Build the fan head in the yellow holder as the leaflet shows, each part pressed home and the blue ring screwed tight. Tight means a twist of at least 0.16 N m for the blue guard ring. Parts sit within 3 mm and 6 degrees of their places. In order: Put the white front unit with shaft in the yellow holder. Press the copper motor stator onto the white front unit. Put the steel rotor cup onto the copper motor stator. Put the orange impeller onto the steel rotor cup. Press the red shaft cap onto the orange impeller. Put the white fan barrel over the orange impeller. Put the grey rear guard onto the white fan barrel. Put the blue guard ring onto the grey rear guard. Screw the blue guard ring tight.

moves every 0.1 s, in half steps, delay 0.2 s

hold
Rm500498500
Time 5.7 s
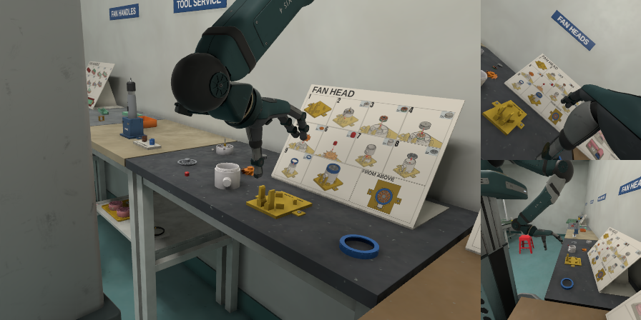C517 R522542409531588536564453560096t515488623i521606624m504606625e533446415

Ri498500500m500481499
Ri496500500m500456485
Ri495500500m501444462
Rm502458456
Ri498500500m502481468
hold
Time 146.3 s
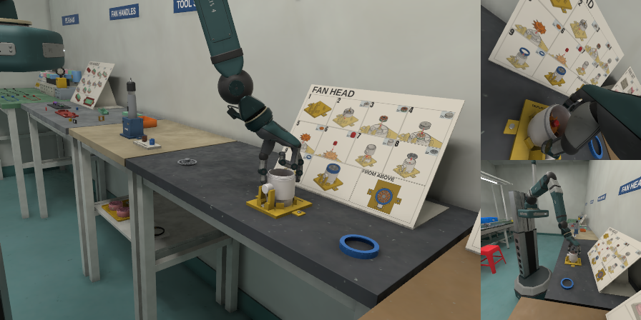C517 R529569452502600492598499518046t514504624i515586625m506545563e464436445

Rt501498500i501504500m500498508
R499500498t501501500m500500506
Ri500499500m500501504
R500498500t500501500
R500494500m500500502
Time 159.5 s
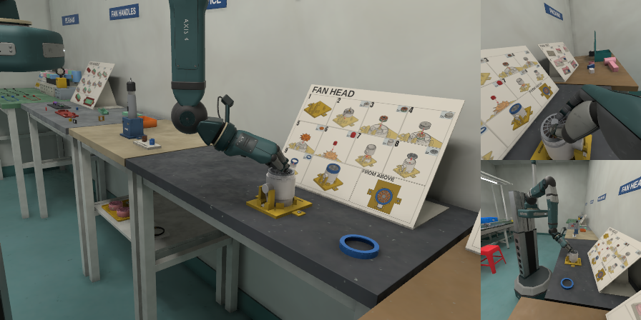C517 R528562451555563555571499429004t516533624i516560626m507544566e467445441

R500504500i501495498
R500506500t500506499i501493498
R500506500
R500508500t500507498i501492498m500500499
Rt500508497i501491497m500501498
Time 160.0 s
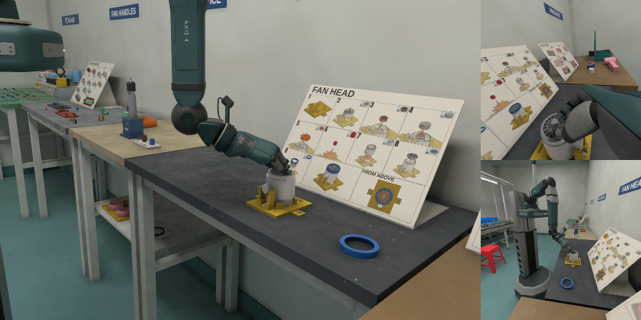C517 R528563451556563555571499429003t516534624i516560625m507544566e467445441

Rt500509497i501489496
R500506500t501510497i502488496m500501498
R500504500t501512497i502487496
R500502500t501512496
hold
Ri502486495
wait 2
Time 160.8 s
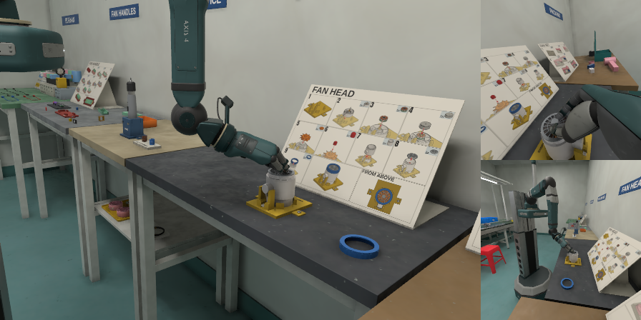C517 R528563451556563555571499429003t516534624i516560625m507545563e467445441

R500502500500500500500t500506498i501493498
Rt500501500i500501500
Rt500498500i500502500
Rt500496500i500504500
Rt500493500i500506500m500500502
Rt499493500i499506500m500499506
Rt499493501i499506500m500499504
Rt498495501m500499507
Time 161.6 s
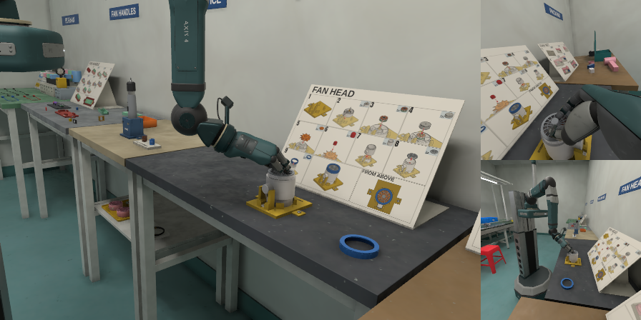C517 R528563451556563555571499429011t516529624i516565625m507545565e467445441

R499500498t498496500i499503500
Rm499500505
R500498500t499499500i500502500m499500503
R500492500t500506499i501495499m500500501
R500484500t500512498i501490498m500500497
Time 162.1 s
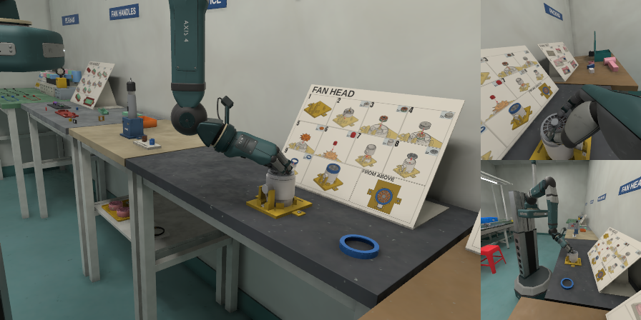C517 R528563451556563555571499429016t516525624i515569625m506544573e467445441

R499474498t501514497i502487497
R493466492500502500500i501491498m500500497
R481462484500504500500t500492502i499506502m500500502
R477464479500504500500t499489503
R479474478500504500500
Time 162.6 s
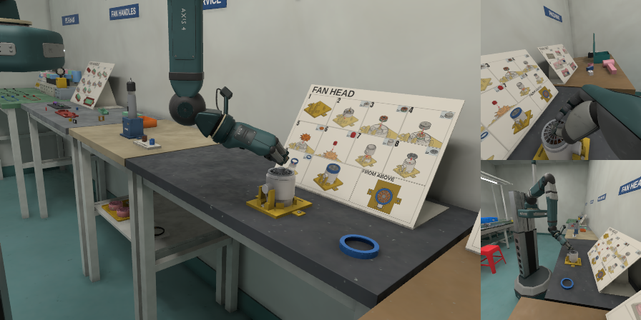C517 R526556449556563554570499428000t516537622i517559623m506543570e465438440

R484486485m500500502
R490492491500502500500
R496496495
hold
R500500500
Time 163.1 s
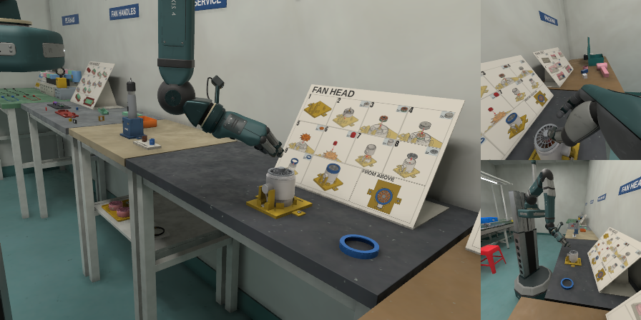C517 R522552445558563552568499426013t515527625i515567625m506543574e464434438

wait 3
R501500497496498500500t500489500i500511500
R502500495492496501500t500477500i500523500
R505502492485492501500t500472500i500527500
R507502489477490502500
R507502485472486504500
R508502482470486505500
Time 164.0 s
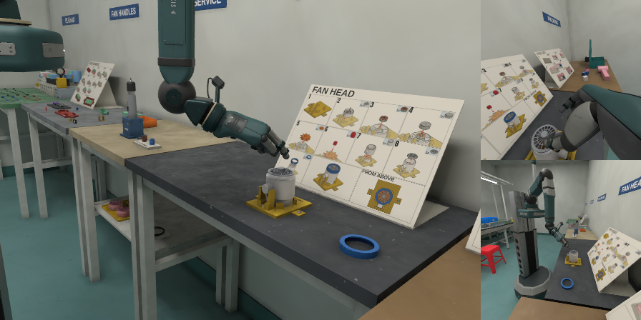C517 R522552444556566550570495429042t515508625i515587626m506543574e463433437

R508504482468484506500
R510506481468484506500
R510504481468482506500
R511504483468482506500
R513506482468482506500
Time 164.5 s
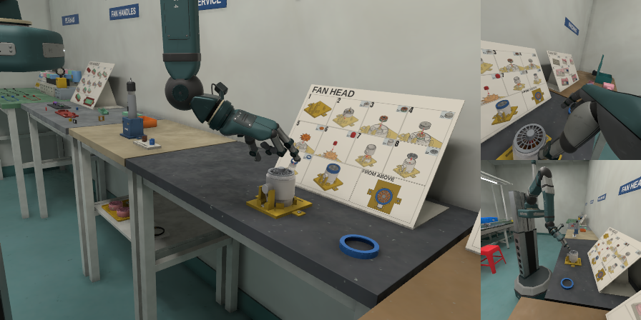C517 R525554439545582535581479445057t515497625i515596626m506543574e462431435

R514506482468482506500
R514508482468482506500
R518508480468482506500
R520510480468480506500
R523512481471480507500
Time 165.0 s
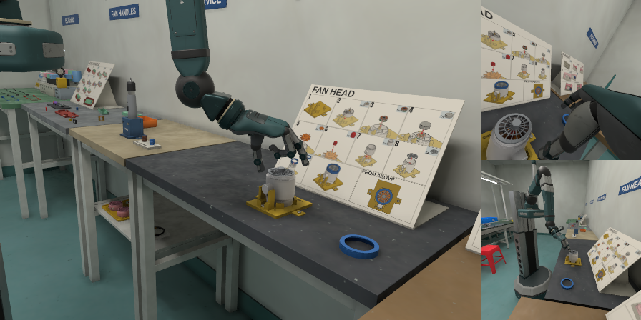C517 R528556433536592515590470467057t515497625i515596626m506543574e462431433

R525514482471480507500
R529516480471480507500
R532516477470480505500
R534516476470480505500
R536520478471480507500
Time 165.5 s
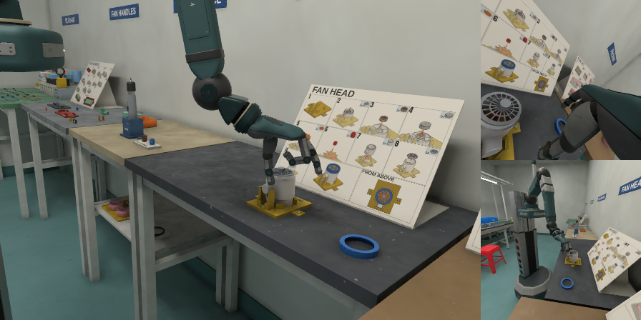C517 R534559428530595496595470491057t515497625i515596626m506543574e463434432

R538520477471480507500
R540522476471478507500
R541522474471478507500
R541522474471478507500
R541522474471478507500
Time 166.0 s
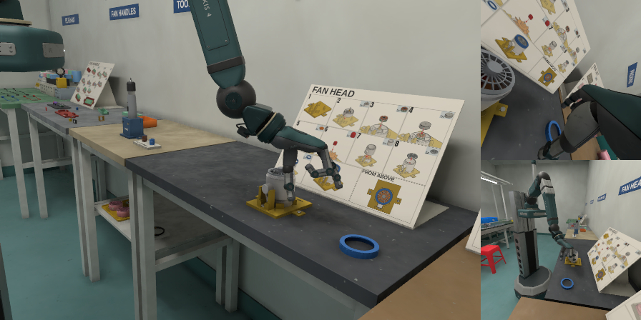C517 R545565420526593473596479519057t515497625i515596626m506543574e466443429

R541524474471478507500
R541524472472480506500
R536520476476482505500
R527514481482486503500
R518508487488490502500
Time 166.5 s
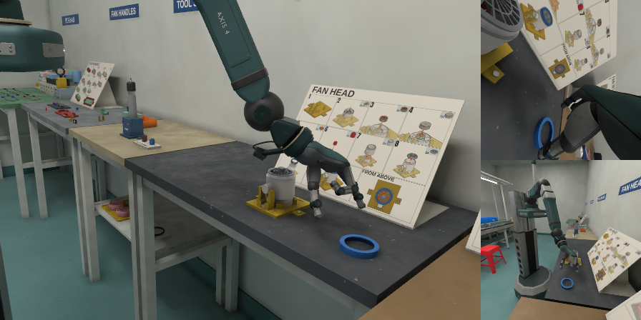C517 R555571413527586456591492540057t515497625i515596626m506543574e468452428

R510506492493494503500
R507504495496496501500
R504502499497498499500
hold
hold
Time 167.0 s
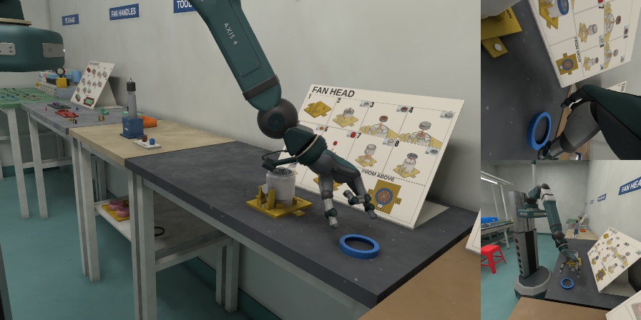C517 R560573409528581449588500548057t515497625i515596626m506543574e469458427

R500500500
hold
hold
R502514493
R505530485500502500500
R506536483
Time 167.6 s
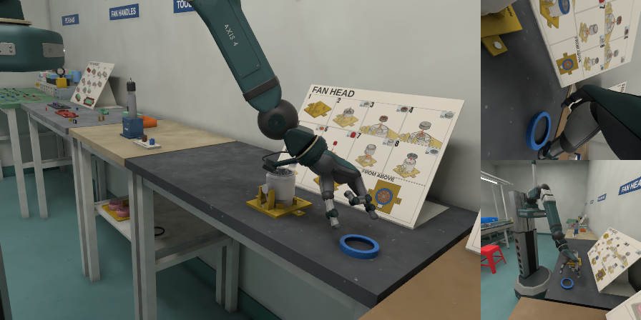C517 R560575408529581449588499548057t515497625i515596626m506543574e469460427

R504534483500502500500
R503528486500502500500
R503522490
R502512493
R500506496
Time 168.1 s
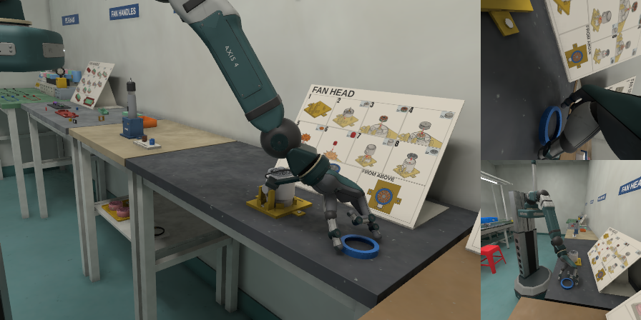C517 R561583404528581448589500547057t515497625i515596626m506543574e469469425

R501502497500500500500
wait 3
Rt500504500i500496500
hold
Rt500504500i500496500
Rt500504500i500496500
Rt500504500i500496500
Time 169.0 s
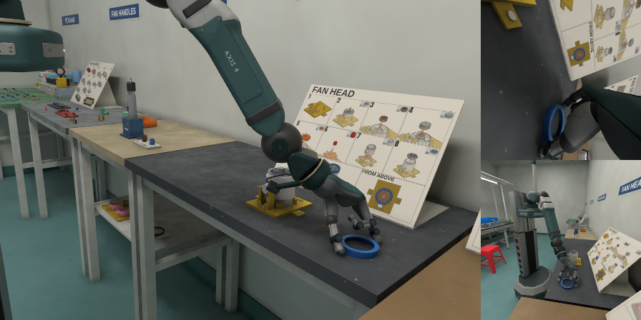C517 R561584404527581448589500546050t515502625i515591626m506543574e469470425

Rt500504500i500496500
Rt500504500i500496500
Rt500504500i500496500
Rt501500500i500499500
Rt501505500i500495500m500500499
Rt501510500i501490500m500500497
Rt501514500i501487500
Rt501513500m500500497
Rt501514499i501486499m500500497
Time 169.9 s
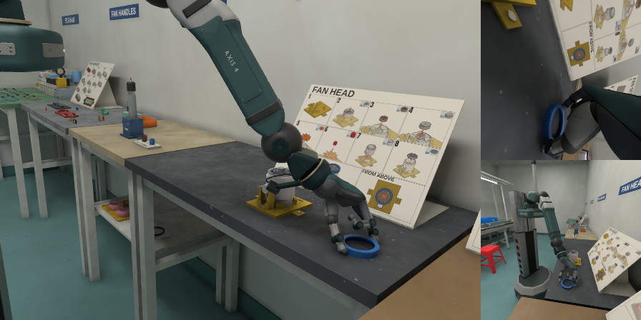C517 R561584404527581448589500546044t515506624i515586625m506544572e469470425

Rm500500497
Rm500500497
Rt501514500m500500497
R500496500
R500488500m500500497
R500472500
R498456501
R500450500m500501498
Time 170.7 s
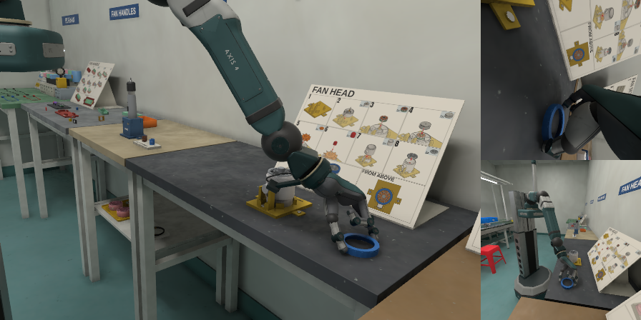C517 R561582404527581448589500546044t515506624i515586625m506544565e469467425

R500458500
R500470500
R500480500
R499486498
R499494498
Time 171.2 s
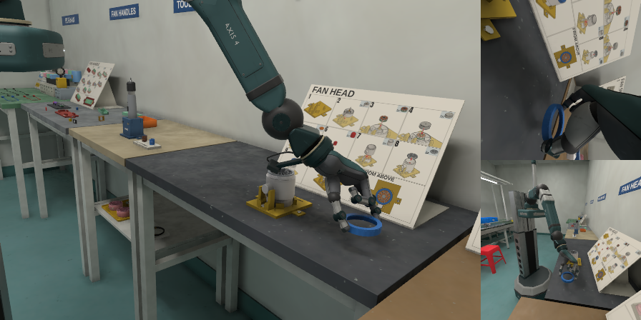C517 R561571404528581448589500546044t515506624i515586625m506545563e468458425

R502496499
hold
hold
hold
R495496508
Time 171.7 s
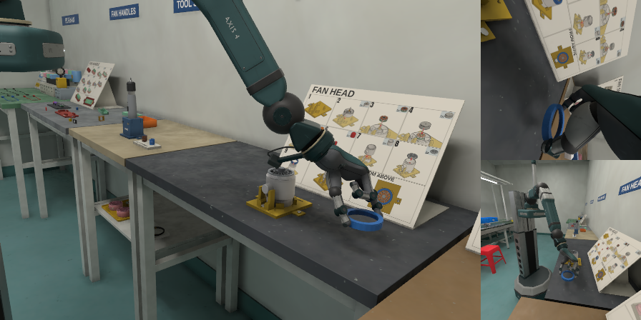C517 R561570404527581448589500546044t515506624i515586625m506545563e468457425

R489490521500496500500
R481480539500494500500
R473474553500492500500
R465468567500490500500
R458464576500488500500
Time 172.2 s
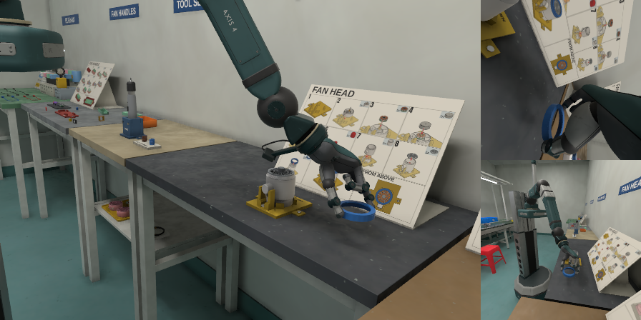C517 R558567410529581449587500549044t515506624i515586625m506545563e468453427

R453464580500486500500
R451468579499486503500
R446474578501486502500
R443480580500486500500
R440488578500486500500
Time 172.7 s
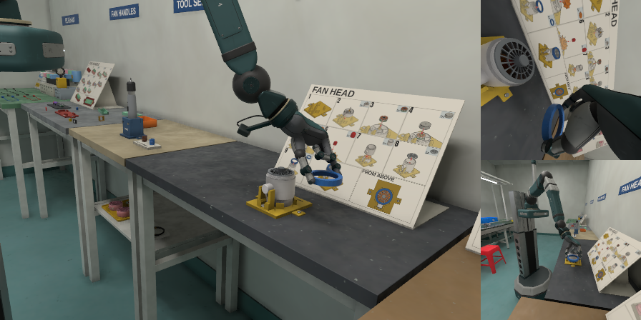C517 R545557432536580453580500560044t515506624i515586625m506545563e464435438

R439494575500486500500
R445498564501486502500
R456500549501490502500
R470504533500494500500
R482508520500496500500
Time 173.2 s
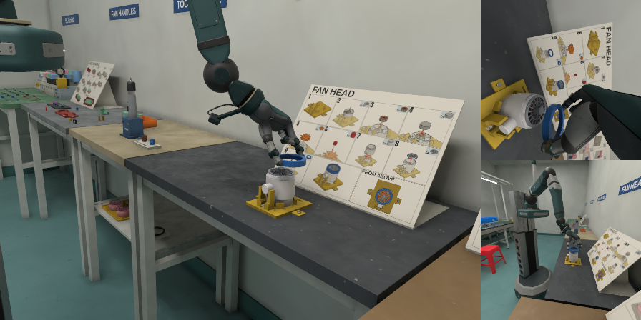C517 R532555449541580457573500569044t515506624i515586625m506545563e461429446

R493508509
R497506503
hold
R500502500
hold
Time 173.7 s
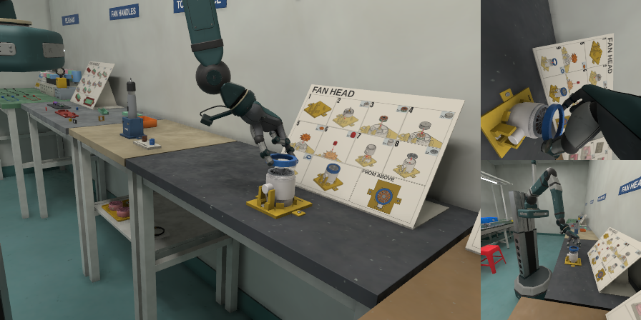C517 R528557453542580458571500571044t515506624i515586625m506545563e461429449

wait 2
R501508502
R501516502498498501500
R500522500
R500520500
R500516500
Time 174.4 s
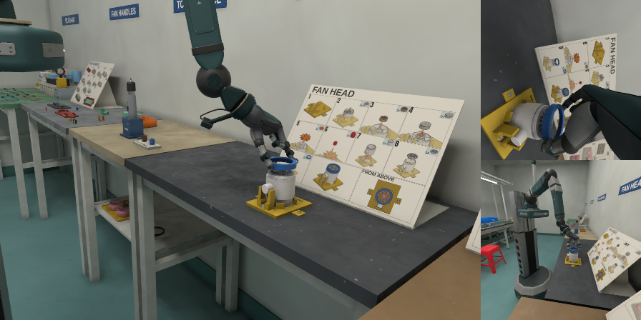C517 R529560453542580458570501571044t515506624i515586625m506545563e462431449

R500514500
R500510500
R500506500
hold
hold
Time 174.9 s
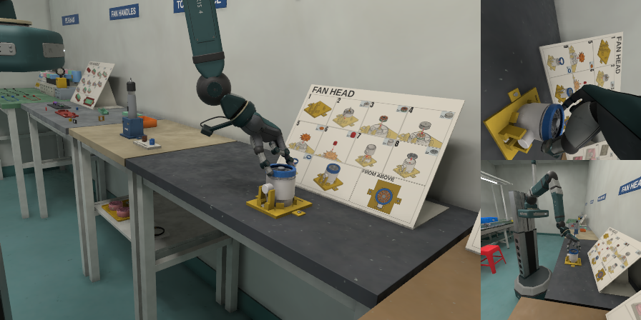C517 R529563453542580458570501571044t515506624i515586625m506545563e463434449

hold
R500500500503504503500
R502502499509508507500
R506500498520522518500
R507498495534540528500
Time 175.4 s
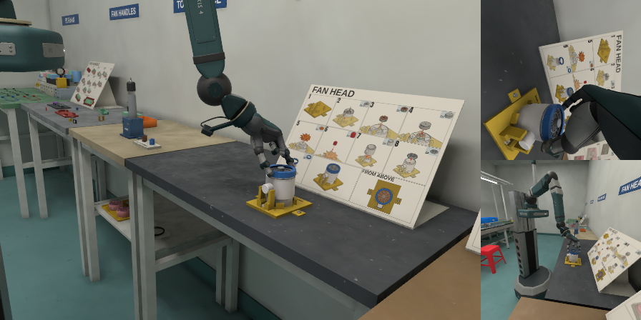C517 R529564453539582459572500569044t514506624i515586625m506545563e463434449

R510496492551562532500
R509498490561580530500
R507498489565588520500
R501500487566592509500
R498502488568592498500
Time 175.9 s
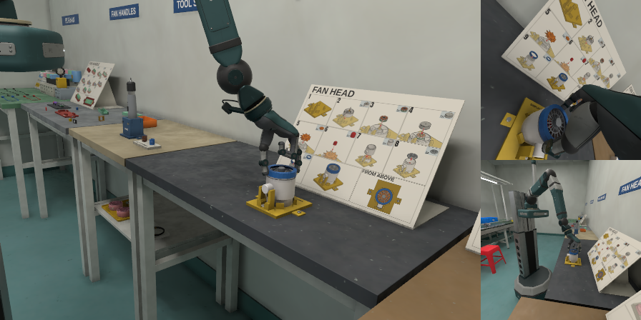C517 R529564452502600493599500516044t514506624i515586625m506545563e463432445

R493504488570590486500
R489508489573584472500
R488510490573574462500
R488510492562552459500
R492508495544534464500
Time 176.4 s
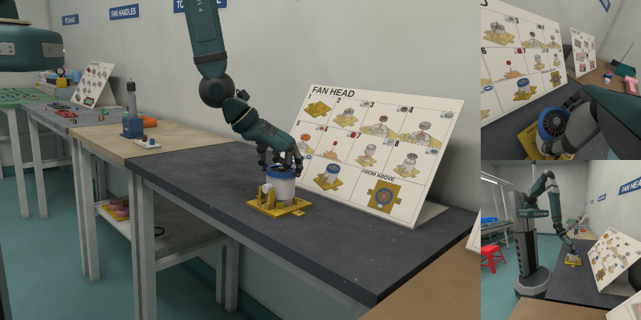C517 R529564451533582546581501441044t514506624i515586625m506545563e465437441

R495506498524516478500
R497502499509506490500
hold
hold
R500500500497498503500t501510500i500490500
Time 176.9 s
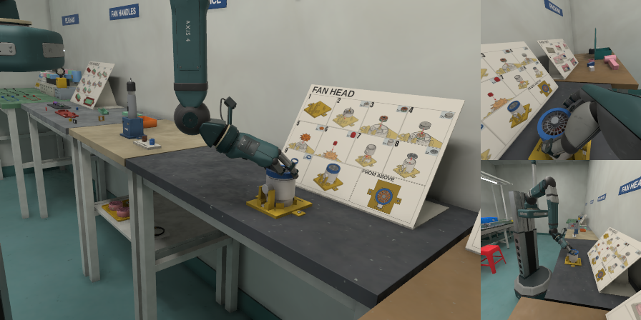C517 R528564451554564555571501429044t514506624i516586625m506545563e467445441

R503500501492496507500t500503500i500497500
R505496502479486519500t500499500i500501500
R508494505463472531500t499497500i500503500
R512492508444452538500t499495500i500505500
R512492508433434538500t500495500i500506500m500499505
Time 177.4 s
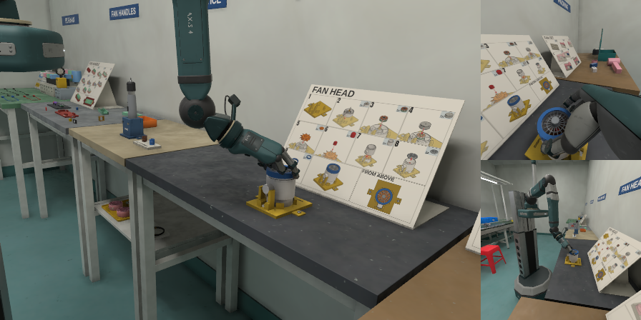C517 R529564451543575551576501435046t515505624i515587625m506545563e467442441

R511492511432424530500t501498500i500504500m500498507
R507494512435416520500m500498508
R503496514434412508500m500500506
R499498513437410496500m500501504
R494500513437412486500m500501503
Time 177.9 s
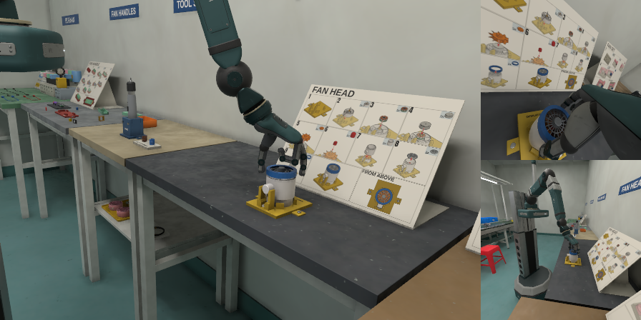C517 R529564452499600502600501503052t515501625i515593625m506542571e463432444

R492502512438414477500
R488506509437420464500
R486508508439428452500
R487508505450448453500
R491506504464466462500
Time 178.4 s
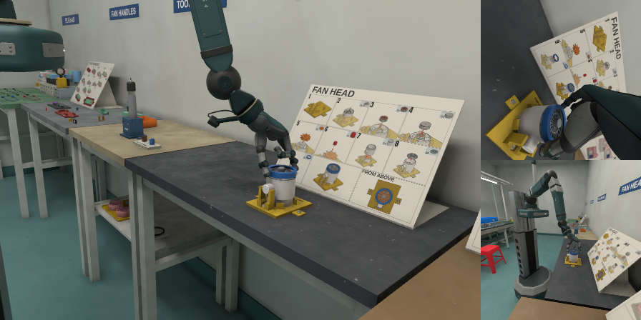C517 R529564453534585460574502567052t515501625i515593625m506543574e463433448

R496504500481484477500
hold
hold
R500500500500500500500
Rt500504500i500494500
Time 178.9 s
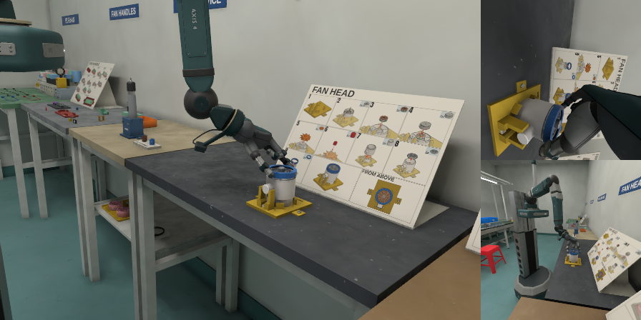C517 R528564453561564453559503581052t515501625i515593625m506543574e465440451

R500500500501500502500
R500500500503502503500t500504500i500494500
R502498499507506508500t500504500i500494500
R504498499512510515500t500501500i500499500
R507496497523522528500t500504500i500495500
R510494498536536538500t500510500i500490500m500500497
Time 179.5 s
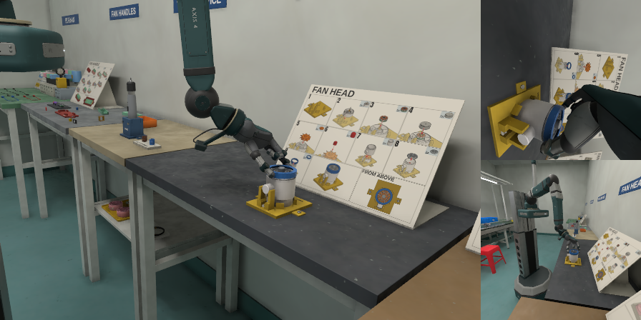C517 R528564453558567454560503580046t515504624i515587625m506543574e465439451

R511494496549554544500t501514500i501485500
R511494494557570543500i501487500m500500497
R510494492560580535500t502515500i501486500m500500497
R507498489559584525500m500500497
R504500488558586512500m500500497
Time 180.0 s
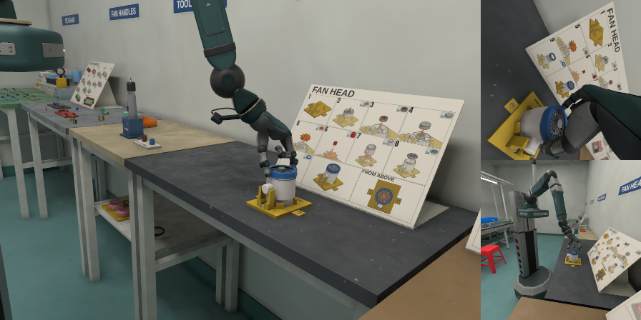C517 R529564453516594470586502551044t514506624i515585625m506544571e463432448

R499502487559588503500i501485499m500500497
R496504489561586492500
R491504488564584482500t503514500m500500497
R488508490566578471500
R488510492567568462500
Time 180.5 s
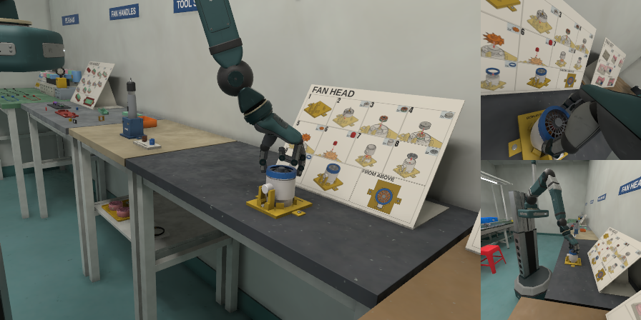C517 R529564452507596527595502468043t514506625i515586626m506544566e463433442

R489510493555550460500i500485499m500501498
R490508495540532465500
R493506498522516479500
hold
hold
